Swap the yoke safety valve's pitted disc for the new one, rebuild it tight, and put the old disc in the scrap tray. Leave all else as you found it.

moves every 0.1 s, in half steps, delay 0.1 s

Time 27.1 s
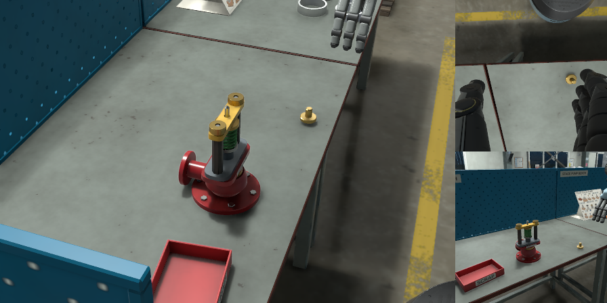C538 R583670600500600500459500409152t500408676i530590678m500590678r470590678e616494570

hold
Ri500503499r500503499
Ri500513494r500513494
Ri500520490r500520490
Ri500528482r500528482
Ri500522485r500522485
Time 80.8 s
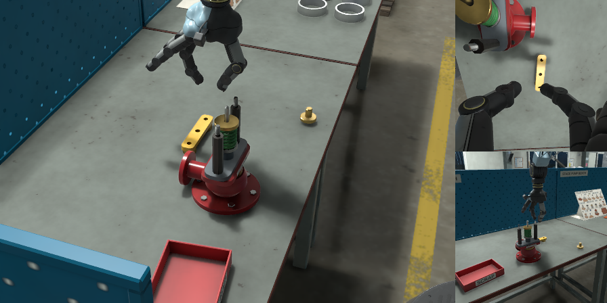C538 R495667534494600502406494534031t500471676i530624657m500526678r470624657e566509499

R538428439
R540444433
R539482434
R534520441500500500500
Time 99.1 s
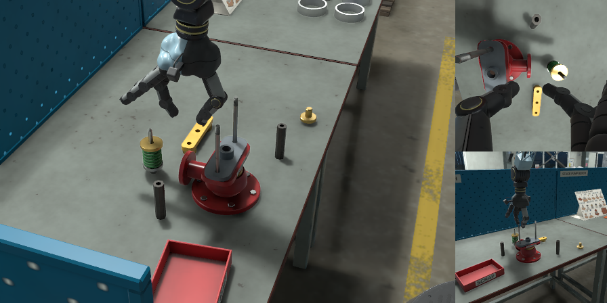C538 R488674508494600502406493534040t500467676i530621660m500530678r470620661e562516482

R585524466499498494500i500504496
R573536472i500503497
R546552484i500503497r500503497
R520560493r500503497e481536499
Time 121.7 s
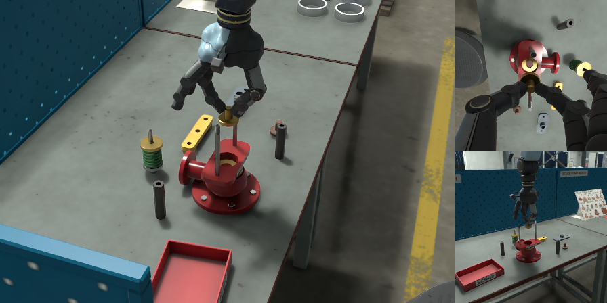C538 R503671502497600502406496533011t500481676i530595676m500516678r470595676e568507479

R497586498
R500562500
R502530501
R502510501
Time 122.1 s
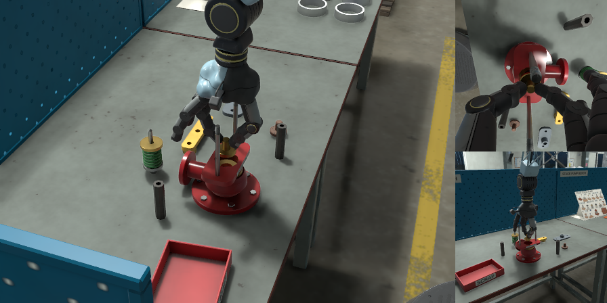C538 R503685502496600502406496534011t500481676i530595676m500516678r470595677e562517481

hold
hold
hold
R502502501
R503506500
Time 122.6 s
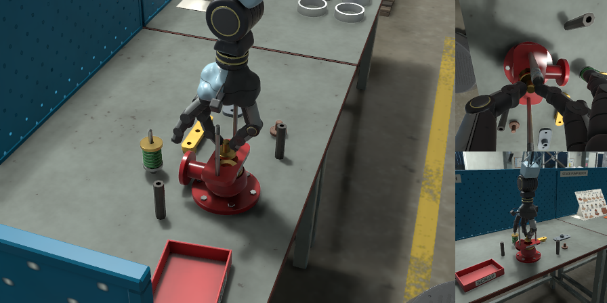C538 R503686502496600501406496534011t500481676i530595676m500516678r470595677e562517481

R501510498
R500510500
R500508500
R500508500
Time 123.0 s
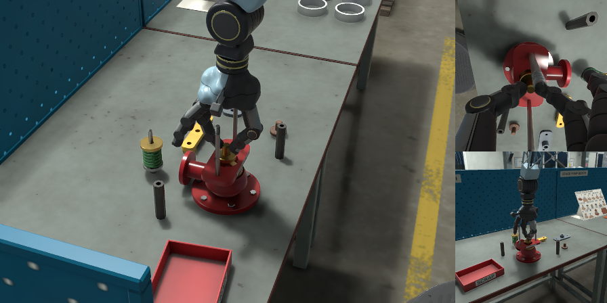C538 R503688502496600501406496534011t500481676i530595676m500516678r470595677e561519481

R500508500
R502510501
R502510501
R502510501
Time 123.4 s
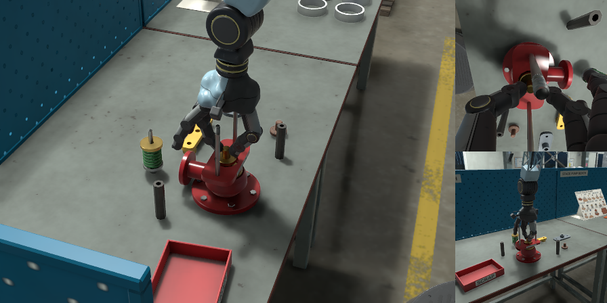C538 R503690502496600501406496534011t500481676i530595676m500516678r470595677e560520482

R500508500
R500508500
R500508500
R500510500
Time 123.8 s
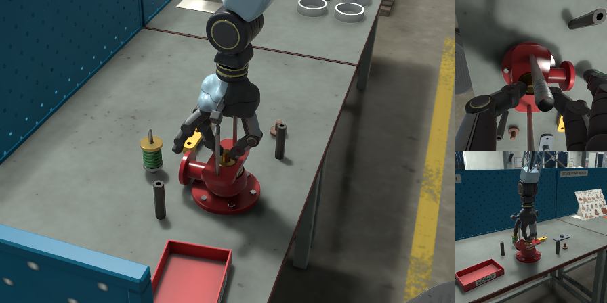C538 R503692502496600501406496534011t500481676i530595676m500516678r470595677e559522482

R500510500
R500508500
hold
R500500500
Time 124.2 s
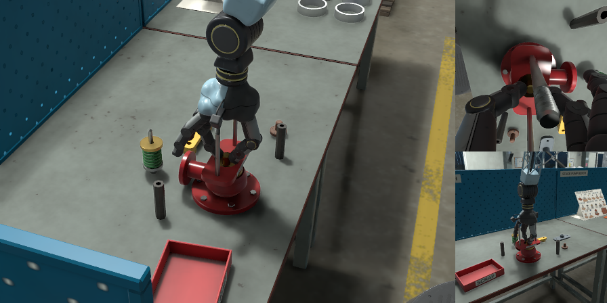C538 R503694502496600501406495534011t500481676i530595676m500516678r470595677e559523482

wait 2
R500504500t500505498m500493497
Rt500501500m500499500
Rt500499500m500501500
Rt500499500
R500500500t500498500m500501500
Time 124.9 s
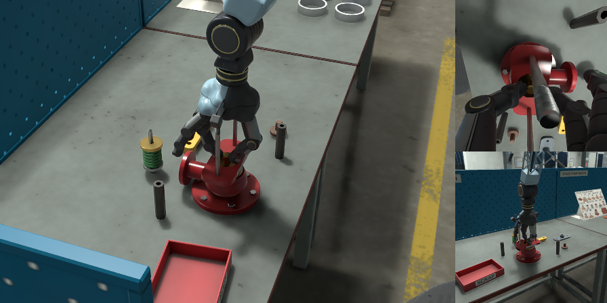C538 R503694502496600501406495534013t500480675i530595676m500517678r470595677e558523482

R500496500t500498500
R502478501t500494500i500502499m500505499r500502499
R502456501t500496501i500510495m500503500r500510495
R501424506t500494500i500513493m500505500r500513493e529446484
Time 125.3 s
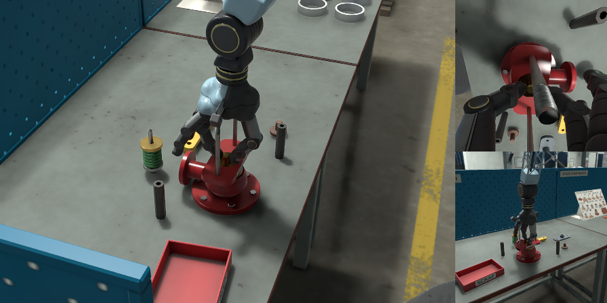C538 R503692502496600501406496534019t500477675i530595676m500519678r470595676e560520482

R501402508t500493500i500516491m500507500r500517490e539432484
R501390516t500491500i500515490m500510500r500516489
R503392530i500513491r500515489
R504400548t500496500i500511492r500512491
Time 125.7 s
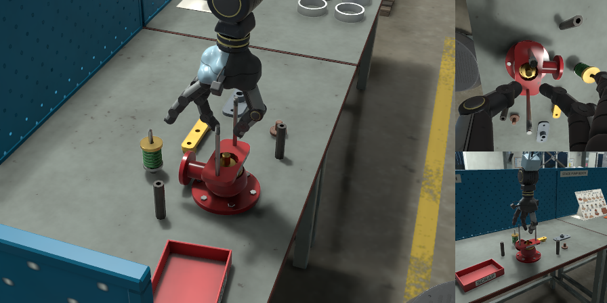C538 R503672504495600502406495533035t500470676i530613666m500528678r470614665e569505481

R506412562i500508494
R509434582i500506495r500504497
R510456597r500501499
R511484610
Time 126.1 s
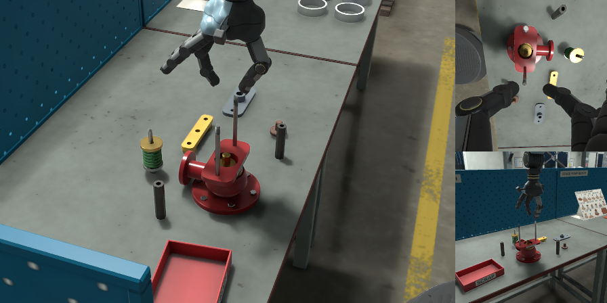C538 R504655518495600502406495533040t500467676i530623658m500531678r470624657e575496490

R511506610e490512560
R512526608501502498500r500502498e482524561
R510538604e478532566
R510546602e479538572
